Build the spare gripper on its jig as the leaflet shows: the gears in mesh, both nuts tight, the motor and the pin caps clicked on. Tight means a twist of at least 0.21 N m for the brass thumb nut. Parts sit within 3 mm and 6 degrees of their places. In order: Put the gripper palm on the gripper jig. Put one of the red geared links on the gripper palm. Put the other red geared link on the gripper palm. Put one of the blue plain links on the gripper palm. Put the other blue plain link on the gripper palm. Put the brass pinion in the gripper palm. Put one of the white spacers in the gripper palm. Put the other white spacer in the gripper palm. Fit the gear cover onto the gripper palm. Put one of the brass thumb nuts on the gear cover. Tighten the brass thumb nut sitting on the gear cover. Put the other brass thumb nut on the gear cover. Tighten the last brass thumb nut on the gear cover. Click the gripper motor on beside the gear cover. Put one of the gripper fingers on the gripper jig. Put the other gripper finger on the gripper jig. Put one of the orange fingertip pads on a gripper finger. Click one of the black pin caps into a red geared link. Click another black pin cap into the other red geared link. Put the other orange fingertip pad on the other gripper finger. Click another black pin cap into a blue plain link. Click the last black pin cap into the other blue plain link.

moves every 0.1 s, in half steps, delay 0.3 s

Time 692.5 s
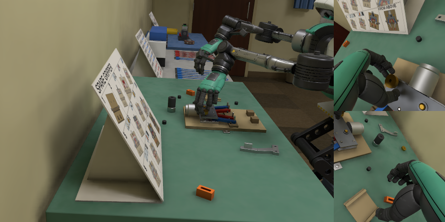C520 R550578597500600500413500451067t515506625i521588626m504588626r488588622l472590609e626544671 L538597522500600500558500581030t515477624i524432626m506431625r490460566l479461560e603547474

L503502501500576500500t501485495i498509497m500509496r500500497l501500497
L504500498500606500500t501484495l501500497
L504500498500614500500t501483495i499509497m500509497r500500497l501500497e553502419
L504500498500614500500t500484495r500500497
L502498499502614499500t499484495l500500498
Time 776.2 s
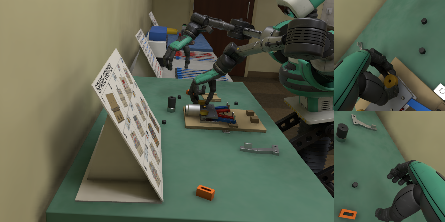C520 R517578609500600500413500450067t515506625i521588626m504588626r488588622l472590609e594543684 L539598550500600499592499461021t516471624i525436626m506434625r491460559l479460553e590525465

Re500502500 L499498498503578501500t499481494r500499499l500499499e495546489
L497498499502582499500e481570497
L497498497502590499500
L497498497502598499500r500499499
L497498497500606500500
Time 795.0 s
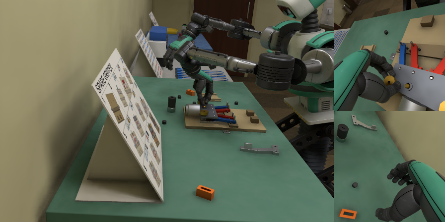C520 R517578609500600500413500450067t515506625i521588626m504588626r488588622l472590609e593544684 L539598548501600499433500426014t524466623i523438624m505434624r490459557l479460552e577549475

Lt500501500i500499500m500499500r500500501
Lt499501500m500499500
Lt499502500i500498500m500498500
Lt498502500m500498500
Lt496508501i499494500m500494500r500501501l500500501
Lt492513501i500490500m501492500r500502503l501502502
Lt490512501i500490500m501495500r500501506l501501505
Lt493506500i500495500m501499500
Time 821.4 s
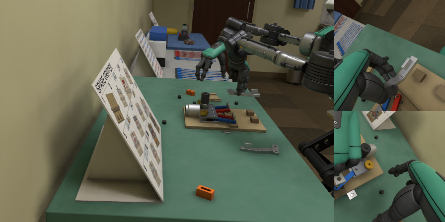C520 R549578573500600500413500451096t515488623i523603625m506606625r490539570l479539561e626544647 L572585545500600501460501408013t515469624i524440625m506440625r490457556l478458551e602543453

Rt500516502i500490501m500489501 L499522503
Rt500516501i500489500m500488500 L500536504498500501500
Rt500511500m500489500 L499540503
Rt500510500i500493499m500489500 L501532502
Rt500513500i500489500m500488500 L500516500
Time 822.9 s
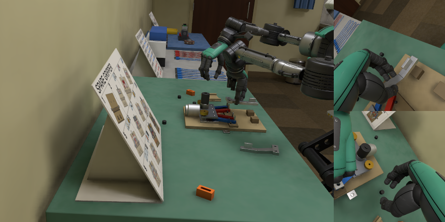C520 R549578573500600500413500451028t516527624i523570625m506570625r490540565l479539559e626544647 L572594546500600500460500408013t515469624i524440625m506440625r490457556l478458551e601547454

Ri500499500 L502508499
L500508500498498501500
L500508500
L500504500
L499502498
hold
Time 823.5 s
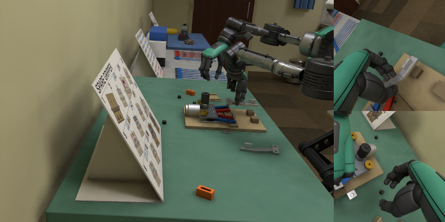C520 R549578573500600500413500451031t515524625i524570625m506570625r490540566l478539560e626544647 L572595546500600499460499408013t515469624i524440625m506440625r490457556l478458551e601547454

L501500497
L504500498
L503502501
hold
L499500503
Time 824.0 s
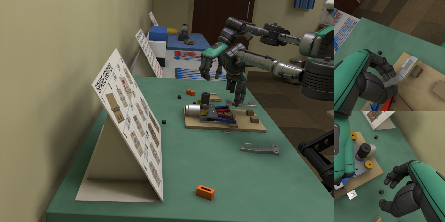C520 R549578573500600500413500451031t515524625i524570626m506570625r490540566l478539560e626544647 L572596546499600499461499408013t515469624i524440625m506440625r490457556l478458551e601548453

L500500500
hold
Lt502488497
hold
hold
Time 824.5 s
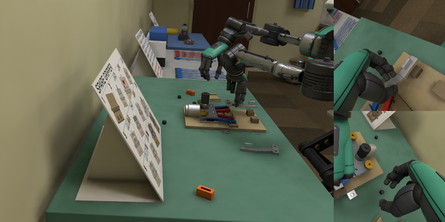C520 R549578573500600500413500451031t515524625i524570626m506570625r490540566l478539560e626544647 L572597546499600499461499408013t515469624i524440625m506440625r490457556l478458551e601548454

L500506500
L500512500e499498503
L500516500
L500514500
L502510499
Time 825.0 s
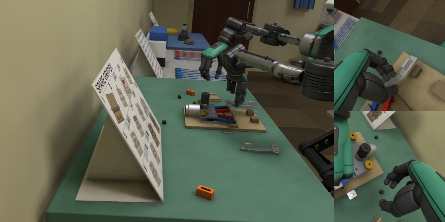C520 R549578573500600500413500451031t515524625i524570626m506570625r490540566l478539560e626544647 L572597546499600499461499408013t516469624i524440625m506441625r490457556l478458551e601548453

hold
hold
Lt500494498i499503499m500503498
R500498500 Lt501500500i500500501m500501500
Lt500501500i500499500m500499500
Lt500501500i500498500m500498500
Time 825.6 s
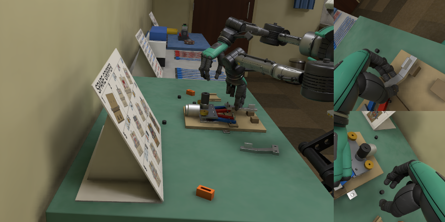C520 R549578573500600500413500451031t515524625i524570626m506570625r490540566l478539560e626543647 L572600546499600499461499408014t516470624i524440625m506440625r490457556l478458551e601549454

Lt500502500i500498499m500497500
Lt500503500i500497500m500497500
Lt500504500i500496500m500497500
Lt500502500i500496500m500496500r500500503l501502502
Lt499500500r500501504l500501503
Lr500502507l500501504
Li500499500r500501504l500501503
L500498500r500499503l501503504
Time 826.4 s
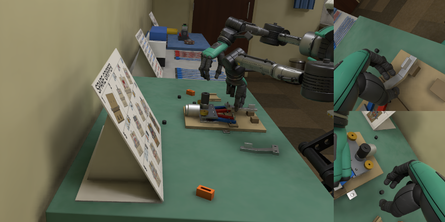C520 R549578573500600500413500451031t515524625i524570626m506570625r490540566l478539560e626543647 L572601546499600499461499408024t516474624i524435625m506435625r490457557l478458551e601549453

Lr500500502l501501504
L500498500r500500502l501501503
hold
Lr500501501l500500501
L500496500r500501501
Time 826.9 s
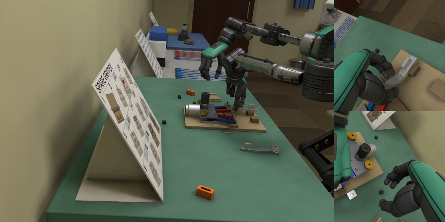C520 R549578573500600500413500451031t515524625i524570626m506570625r490540566l478539560e626543647 L572600546499600499461499408025t515473624i524433625m506433625r490459564l479461558e601549454

L500492500
L500480500r500500501
L502462499500496500500
L486446488500482500500
L463436468500462500500
R503496492500498500500 L435442447500446500500e520462459
R507492480500494500500 L412458429500436500500e525466455
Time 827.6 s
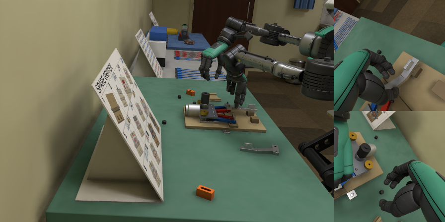C520 R549578573500600500413500451031t515524625i524570626m506570625r490540566l478539560e626543647 L572596546499600499462499408025t515473624i524433625m506433625r490460566l479461560e601547453

R514494455500486500500 L399472419500432500500e524474460
R522502428500476500500 L395476416500432500500
R531514403500468500500 L395478416501432502500
R535520388499464498500 L395480416501432502500
R536520379499462498500e449504445 L396480418501432502500e507478495
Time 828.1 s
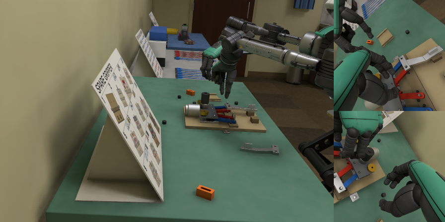C520 R551577568500600500416500446031t515524625i524570626m506570625r490540566l478539560e624543645 L554584531500600499509499400025t515473624i524433625m506433625r490460566l479461560e606539444

R536520379498462501500e449502439 L398480417500434500500e503476507
R539520380498462501500e453506435 L406480425500438500500
R539520380497462499500e453510424 L418484434498446501500
R538520378497462499500e455512417 L437492453499458503500
R538524378498460501500e459516411 L459506469499472503500
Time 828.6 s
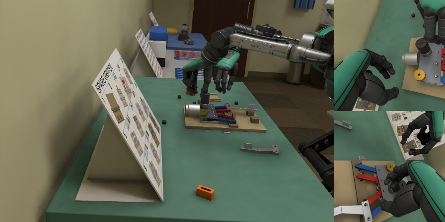C520 R559582539501600500437500422030t515524625i524570626m506570625r490540566l478539560e612544633 L527578509501600500565500424025t515473624i524433625m506433625r490460566l479461560e609535441

R536522379498460501500e465516406 L479512485498486501500
R537520381498462501500e471516399
R539520382498462501500e478518396 L500502500
R538520384498462501500e488520392
R533520393498466501500e496518398
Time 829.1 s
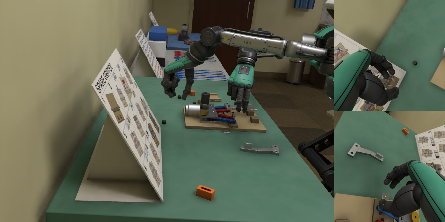C520 R569587507501600499468500405030t515524625i524570626m506570625r490540566l478539560e601547610 L513577498501600500586500449025t515473624i524433625m506433625r490460566l479461560e607533445

R527520409498472501500e503512410
R521524435498478501500e505502435
R511526463498486501500e504500464
R503524486498494501500e503504486
hold
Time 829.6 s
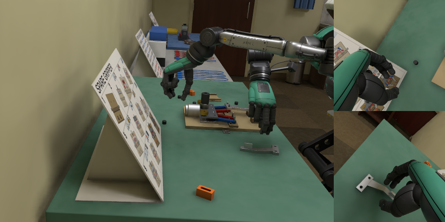C520 R578593479502600499499500400030t515524625i524570626m506570625r490540566l478539560e598551583 L512578497500600500586500449025t515473624i524433625m506433625r490460566l479461560e607533445

R500502500
hold
hold
R502520499
R502538499
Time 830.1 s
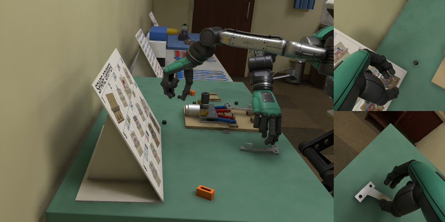C520 R579597473502600499506499400030t515524625i524570626m506570625r490540566l478539560e599552577 L512578498500600500586500449025t515473624i524433625m506433625r490460566l479461560e607533445

R502544499500498500500
R503534501
R503520501
hold
R500500500
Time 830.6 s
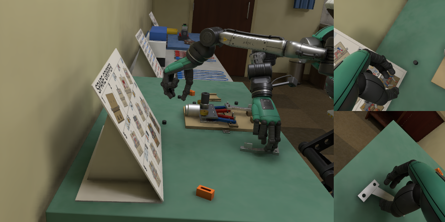C520 R579604473502600499506498400030t515524625i524570626m506570625r490540566l478539560e599555577 L512578498500600500586500449025t515473624i524433625m506433625r490460566l479461560e607533445

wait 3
Rt500506500i500495500m500496501
hold
Rt500506500i500494500m500495500
Rt500506500i500494500m500494500
Rt500505500i500494500m500494500
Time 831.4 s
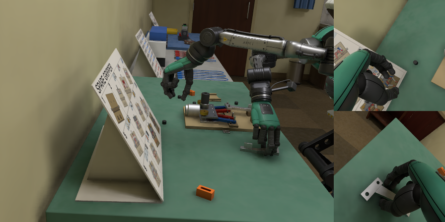C520 R580606473502600499506499400027t515526625i524567626m506568626r490540566l478539560e599556577 L512578498500600500586500449025t515473624i524433625m506433625r490460566l479461560e607533445

R500500500t500506500i500494500m500495500
Rt500502499i500499499m500494499
Rt500506498i500497499m500498499
Rt500511496i499495498m500497498r500500498l501500498
Rt501516495i499493498m500495497r500500497
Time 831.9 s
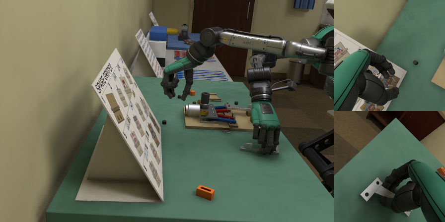C520 R580606473502600499507499400015t515530626i524560626m506561626r490540566l478539560e599556577 L513578498500600500586500449025t515473624i524433625m506433625r490460566l479461560e607533445

Rt501516495i498492497m500494497l501500497
Rt501515496r500500497l501500497
Rr500500497
Ri499492498r500500497l500500498
Rr500500497l500500498
hold
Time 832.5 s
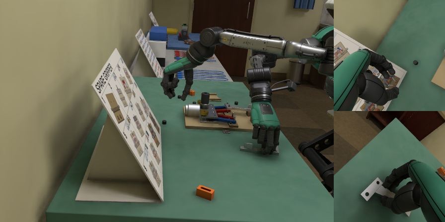C520 R580606473502600499507499400013t515532624i524560625m506560625r490540563l479539557e599556577 L512578498500600500586500449025t515473624i524433625m506433625r490460566l479461560e607533445

Rr500501497l500501498
hold
R500496500
R500492500r499501499l500501499
R500482500
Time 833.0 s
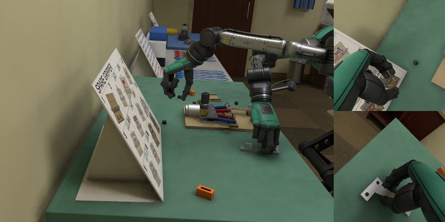C520 R580606473502600499506499400013t515532625i524560626m506560625r491540559l479539553e599556577 L512578498500600500586500449025t515473624i524433625m506433625r490460566l479461560e607533445

R502472499
R502468499t502515495r500501499l500501499
R500468500
R500476500
R500488500
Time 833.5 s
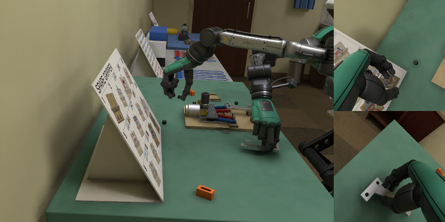C520 R580603473502600499507498400013t515532625i524560626m506560625r490542557l478541552e599555577 L512578498500600500586500449025t515473624i524433625m506433625r490460566l479461560e607533445

Re499492503
hold
hold
hold
hold
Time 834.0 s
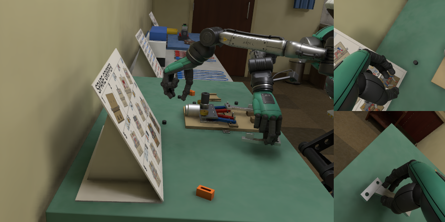C520 R580598473502600498507498400013t515532624i524560626m506561625r490542556l478542551e599553577 L512578498500600500586500449025t515473624i524433625m506433625r490460566l479461560e607533445

R500488500500508500500
R501476502500518500500
R499470507498534501500
R499470513500548500500
R496472528500558500500
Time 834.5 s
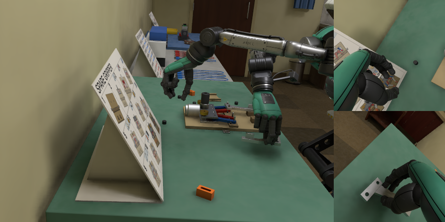C520 R580598473502600499505498400013t515532624i524560626m506561625r490542556l478542551e599552578 L512578498500600500586500449025t515473624i524433625m506433625r490460566l479461560e607533445

R496476536501564502500e502440536
R494484542501568502500e505440528
R494488542500568500500
R493492544500568500500
R493494546500568500500
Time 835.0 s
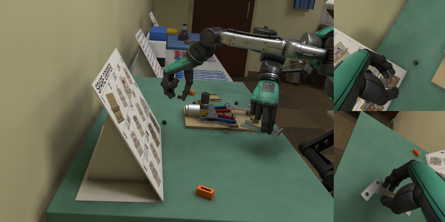C520 R579590478501600498462499407013t515532624i524560626m506561625r490542556l478542551e598540585 L512578498500600500586500449025t515473624i524433625m506433625r490460566l479461560e607533445

R493496546502568499500t503514496r500501499e506472500
R494496544502568499500e507472491
R494498544500568500500e506480482
R494498544500568500500e505484481
R495498545502568499500e504488483
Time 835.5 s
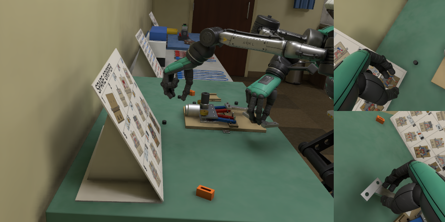C520 R577589490500600498416499446013t515532625i524560626m506560625r490542556l478542551e600531589 L512578498500600500586500449025t515473624i524433625m506433625r490460566l479461560e607533445

R495500545502568499500e503492477
R494498544502568499500e502496480
R496500543502568499500e501502476
R495500545500568500500e500506478
R495500545500568500500e500504485
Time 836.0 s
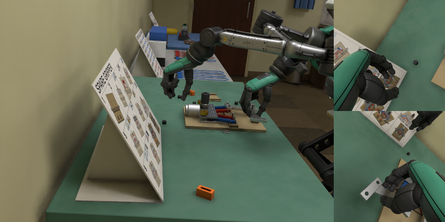C520 R575589502499600498400500504013t516532625i524560626m506560625r490543556l478542551e601527586 L512578498500600500586500449025t515473624i524433625m506433625r490460566l479461560e607533445

R495500545501568497500e504492479
R497502545501568497500e507484480
R494502544499568498500e504494488
R495504541499564498500
R498508536499556498500
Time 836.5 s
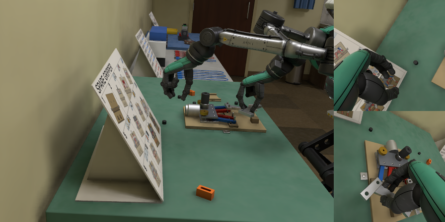C520 R573589513499600498421500561013t516532625i524560626m506560625r490543556l478542551e601527582 L512578498500600500586500449025t515473624i524433625m506433625r490460566l479461560e607533445

R497510529500546500500
R498514516502534499500
R500516506502520499500
R503510501500508500500e496514495
Re496512502
